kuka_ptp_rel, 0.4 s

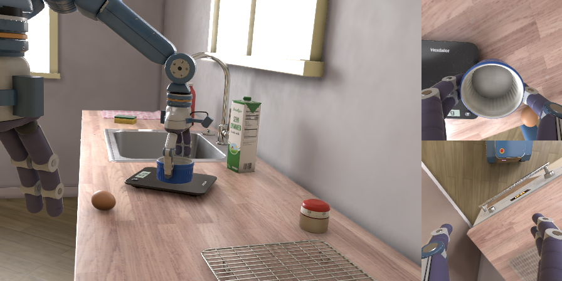R joints 133 0 64 0 -68 -90, 659 -224 204, 0 0 -100, 0 100 0, 126, tips 0 -75 146, 12 74 147, -12 74 147. L joints 126 27 68 -18 -55 78, 616 433 88, 0 -1 -100, 0 -100 1, 80, tips 0 50 146, 12 -47 147, -12 -47 147. Torso joints 788. Camera 907 -514 366, -21 96 -21, 97 23 7

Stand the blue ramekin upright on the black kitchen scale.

R: PTP_REL {A1 0.06, A2 -0.01, A3 0.08, A4 0.00, A5 0.03, A6 0.00}
L: PTP_REL {A1 -3.44, A2 8.66, A3 -8.76, A4 -2.33, A5 -3.57, A6 -8.57}
L: GRIP(65.1)
